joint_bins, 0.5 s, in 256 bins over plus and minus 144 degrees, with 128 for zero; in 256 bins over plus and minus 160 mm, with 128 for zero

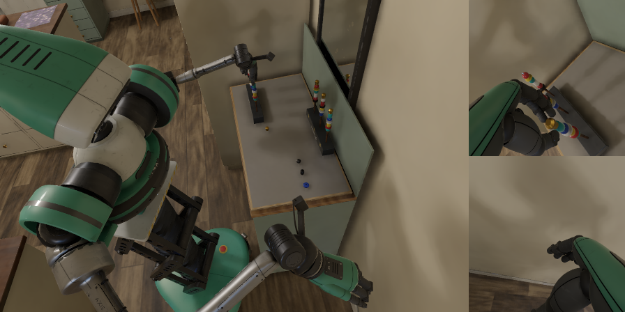R joints 70 41 -57 95 -131 83 -136, 578 -173 1158, 0 0 -100, 100 0 0, 96, tips 15 -12 123, 21 106 124, 4 106 125, -13 107 122, -28 104 102. L joints -35 46 49 115 22 -103 77, 231 633 1046, 0 0 -100, 13 -99 0, 19, tips 15 -30 124, 24 -63 125, 6 -63 125, -10 -40 66, -21 -39 60. Torso joints 394. Base. Camera 505 -377 1865, -25 57 -78, 96 22 -14

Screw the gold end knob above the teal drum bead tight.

128 128 128 128 128 128 128 255 128 128 128 128 128 128 128 128 128 128 128 128 128 128 128 128 128 128 128 128 129 127 22 128 124 128 128 132 128 128 132 128 128 128 128 128 128 128 128 128 128 128
